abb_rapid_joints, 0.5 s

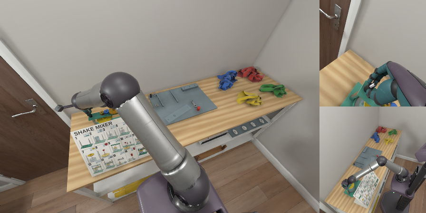R joints -29 47 7 77 -44 26 64, 632 344 206, 1 9 -100, 100 8 1, 12, tips 15 33 125, 24 60 126, 6 60 125, -10 43 56, -22 42 51. Torso joints 809. Base. Camera 15 126 832, 61 -25 -75, -37 -93 0
MoveAbsJ [-28.8,46.9,7.1,76.9,-43.6,26.1,63.8], vmax, fine, tool0;
g_MoveTo 11.6;
Set_thumb [14.6,33.3,124.6];
Set_index [23.8,60.0,126.1];
Set_middle [5.8,59.8,125.2];
Set_ring [-9.7,43.4,55.7];
Set_little [-22.1,41.7,50.9];
Set_torso [809.4];
Set_base [0.0,0.0,0.0];

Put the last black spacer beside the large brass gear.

MoveAbsJ [-23.8,42.2,10.4,76.5,-39.9,30.7,57.7], vmax, fine, tool0;
g_MoveTo 24.9;
Set_thumb [14.5,26.8,124.3];
Set_index [23.7,66.9,125.5];
Set_middle [5.8,66.8,124.7];
Set_ring [-9.8,41.4,61.7];
Set_little [-21.1,39.7,55.8];
Set_base [0.0,-0.1,0.0];
